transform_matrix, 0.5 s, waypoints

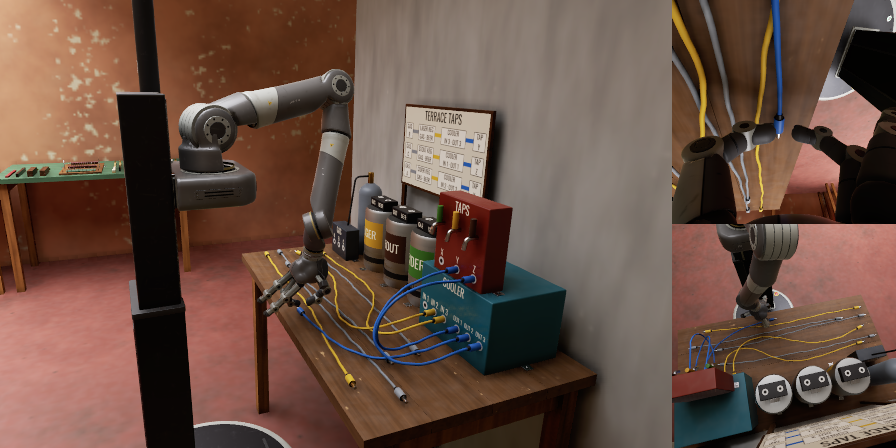R 318 9 47, -8 24 -97, -100 -4 7, 18, tips 0 -22 158, 30 123 158, 0 20 160, -30 125 157. Base. Camera -150 -1258 696, 40 87 -28, 91 -41 2
matrix: 0.022 -0.997 -0.077 0.318 -0.971 -0.040 0.236 0.009 -0.239 0.070 -0.969 0.047; gripper: 0.018; thumb: 0.000 -0.022 0.158; index: 0.030 0.123 0.158; middle: 0.000 0.020 0.160; ring: -0.030 0.125 0.157
base: 0.000 0.000 0.000

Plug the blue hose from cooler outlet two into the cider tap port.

matrix: 0.005 -0.999 -0.040 0.317 -0.972 -0.014 0.235 0.014 -0.235 0.037 -0.971 0.008; index: 0.030 0.125 0.157
base: 0.000 0.000 0.001
